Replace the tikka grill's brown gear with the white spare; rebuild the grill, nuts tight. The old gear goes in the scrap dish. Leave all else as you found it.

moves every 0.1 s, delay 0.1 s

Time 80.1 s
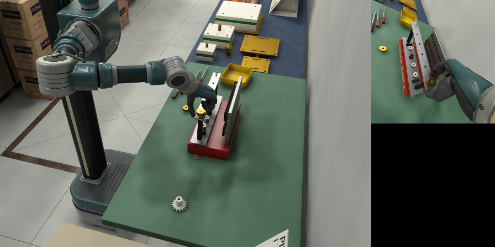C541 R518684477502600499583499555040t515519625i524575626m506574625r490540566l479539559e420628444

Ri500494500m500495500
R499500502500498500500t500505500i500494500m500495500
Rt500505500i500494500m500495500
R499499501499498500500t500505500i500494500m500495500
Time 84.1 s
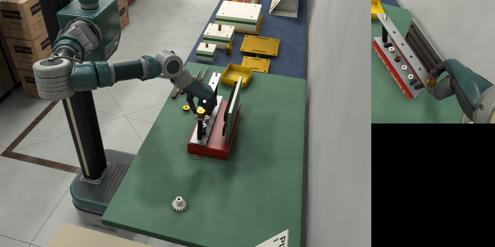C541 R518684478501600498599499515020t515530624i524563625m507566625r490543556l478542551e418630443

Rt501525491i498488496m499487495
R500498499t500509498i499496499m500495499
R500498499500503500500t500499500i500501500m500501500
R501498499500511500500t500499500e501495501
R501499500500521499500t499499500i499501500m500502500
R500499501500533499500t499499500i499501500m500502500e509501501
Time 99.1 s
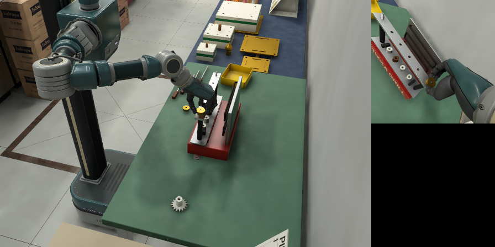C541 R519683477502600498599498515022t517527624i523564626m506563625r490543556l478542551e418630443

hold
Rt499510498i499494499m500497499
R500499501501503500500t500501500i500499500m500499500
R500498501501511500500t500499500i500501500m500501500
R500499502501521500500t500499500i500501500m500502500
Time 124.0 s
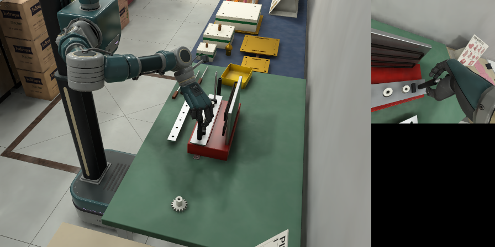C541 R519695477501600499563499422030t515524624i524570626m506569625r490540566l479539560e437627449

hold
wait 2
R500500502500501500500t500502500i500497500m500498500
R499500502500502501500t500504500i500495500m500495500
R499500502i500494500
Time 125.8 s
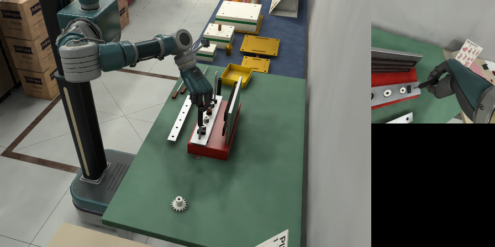C541 R519676478500600499562499422009t516533624i524556625m506558625r490540563l479539557e435620450

R499451499m500494498r500500497l500500498
R495472487499501500500r500500497l500500498
R491499474499502500500
R491530470500503500500r500501497l500501498
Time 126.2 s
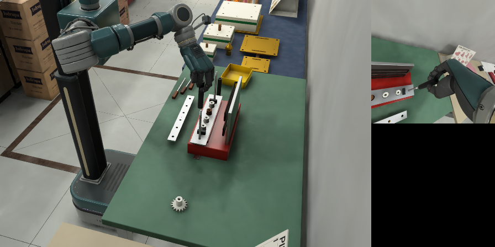C541 R518658476500600499562499422009t516533624i524555625m506558625r490540560l479540554e432615451

R492552474500503500500e487522488
R493563480500503500500
R494564484500503500500r499501499l500501499
R495563486500503500500
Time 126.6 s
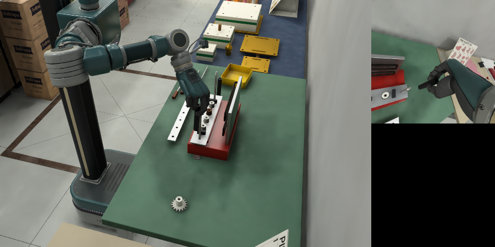C541 R515677464500600499559500419009t516533624i524555625m506558625r490541557l479541552e426624446

R495560487499503499500
R496547491499502499500m500493497r500501499
R497532496
R499515500
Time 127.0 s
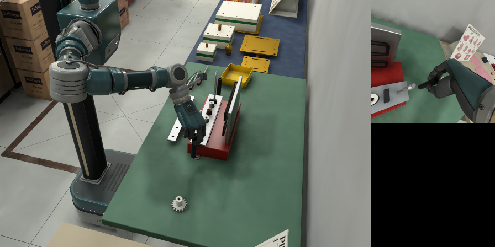C541 R513701458500600499556499417009t516533624i524555625m506558625r490542557l478542551e426633444

R499504501e502499501
hold
hold
R500506500499500499500
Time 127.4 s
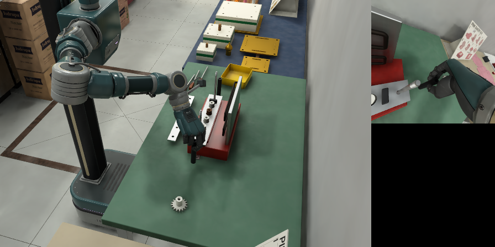C541 R513705458500600499555499417009t516533624i524555625m506558625r490542556l478542551e427634444

R501513500498500498500
R501515500e503513499
R500511501e500514498
hold
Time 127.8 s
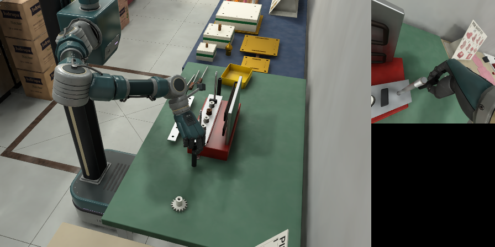C541 R514710457502600497555497417009t516533624i524555625m506558625r490542556l478542551e428636444

R499501501
hold
hold
Rt500506499i499497499m500497499
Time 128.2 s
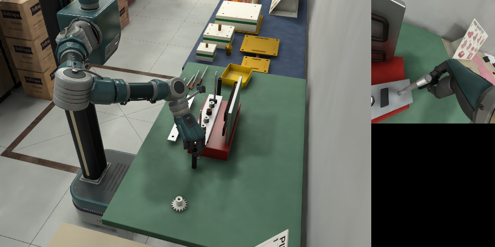C541 R514711457502600497555497417009t516533624i524555625m506558625r490542556l478542551e428638443

R499499501499501500500t499500500i500499500m500499500
Rt500499500i500501500m500501500
R500499502500499500500t500499500i500502500m500502500
Rt500499500i500503500m500502500
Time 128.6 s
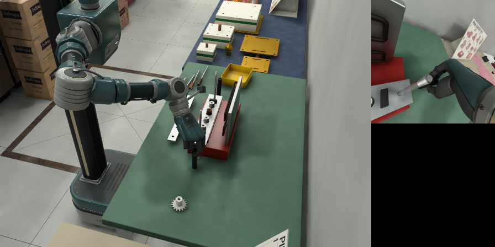C541 R514711457502600497555496416012t515531624i525556626m506559626r490542556l478542551e428638444

R499499501t500498500i500503500m500503500
Rt500492500i500512500m500510500r500500503l500498502
R499497501t500486500i500516500m500514500r500499504l500499502
R499487501t500483500i499519500m500517500r500497504l501498505
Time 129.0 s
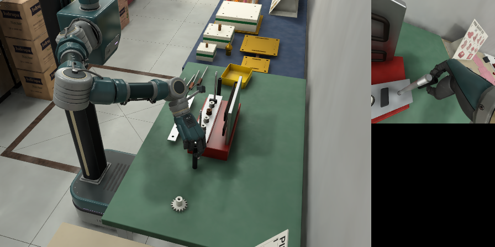C541 R514711457502600497556496417025t515526624i525565626m506566626r490542558l478541552e428638443

R499476502500502499500t500482500i499518500m500517500r500499505l500500504
R499468509501509498500t500487500i499513500m500513500r500500504l500499502
R498467517503516496500t500494500r500501503l500500502
R498475522504522494500r500500502
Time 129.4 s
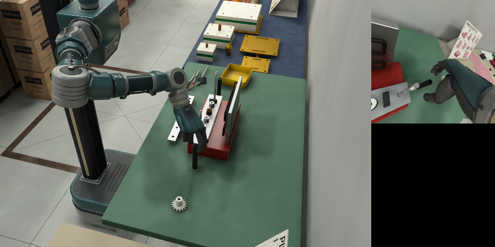C541 R514701459504600498548496413064t515506624i523586626m506586626r490541563l478540556e427636444

R497486523504525493500r500500502e519491507
R497497523505526493500l500500502
R497505523505526493500r500500501
R496513521505526494500l501500501
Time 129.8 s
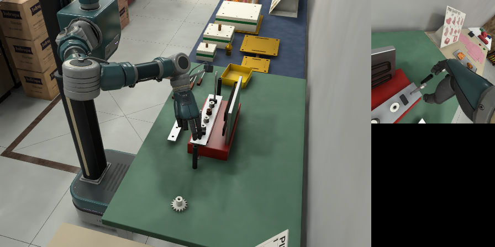C541 R513696469514599502515500401066t515506624i523587626m506587626r490541565l478540559e434632446

R496517520505526494500l501499501
R497519518505525493500
R497519517504523494500
R498514513503518495500
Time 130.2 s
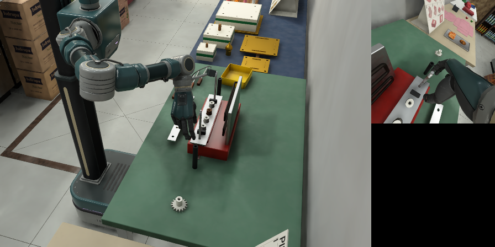C541 R512704476524597502478507403066t515506624i523587626m506587626r490540566l479539560e444636450

R498509510502512497500
R498504505502506498500
hold
R500500501500500500500
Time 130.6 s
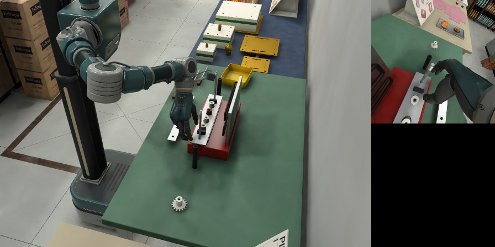C541 R512707479529596501464512407066t515506624i523587626m506587626r490540566l479539560e448639451

hold
hold
R503508500
R507516499e506503503
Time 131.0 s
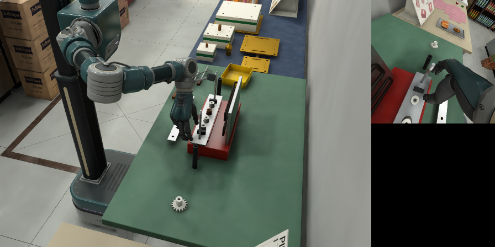C541 R512708479528596501464511407066t515506624i523587626m506587626r490540566l479539560e448639451

R509517498e509505505
R509512498
R506506499
R503502500499500500500
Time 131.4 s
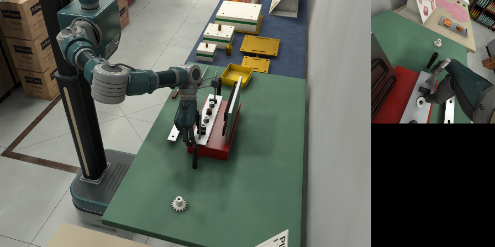C541 R516714478528596501464511407065t512507624i523587626m506587626r490540566l479539560e451641453

Rt504499500
Rt505499501
Rt506499501
Rt505500501i500497500m500495500
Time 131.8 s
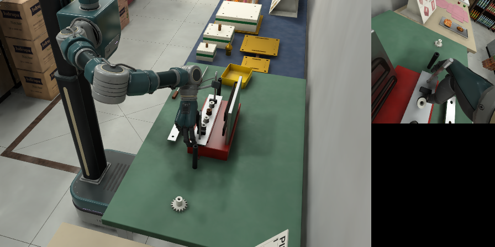C541 R516714478528596501465511407065t511507625i523587626m506587626r490540566l479539560e452641453

R502500503500501500500t504498500
Rt504497500i500496500m500495500
R502500503i500496500m500498500
Ri500496500m500499500
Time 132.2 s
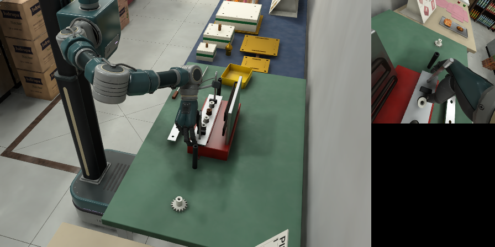C541 R516714478528596501464511407060t511508624i523583626m506583626r490540566l479539560e452641453

Ri500496500
Ri500495500
Rt505516499i500492499m500491498r500500499l500500499
Rt506538492i499482496m499480494r500500497l500500497
Rt509555481i498473493m499472491l501500497
